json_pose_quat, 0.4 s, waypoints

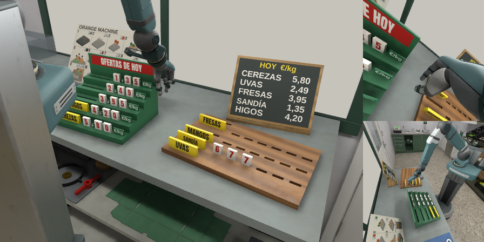R 512 -270 153, 0 6 -100, 81 -59 -3, 8, tips 15 30 125, 15 64 125, 7 43 74. Base. Camera -441 -326 567, 87 -1 -49, 0 -100 2
{"arm": {"position": [0.512, -0.270, 0.153], "rotation": [0.025, -0.892, -0.452, -0.012], "gripper": 0.008, "thumb": [0.015, 0.030, 0.125], "index": [0.015, 0.064, 0.125], "middle": [0.007, 0.043, 0.074]}, "base": [0.000, 0.000, 0.000]}

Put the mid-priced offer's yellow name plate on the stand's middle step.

{"arm": {"position": [0.496, -0.428, 0.113], "rotation": [0.048, -0.891, -0.446, 0.069], "gripper": 0.009, "thumb": [0.015, 0.031, 0.125], "index": [0.015, 0.063, 0.125]}}
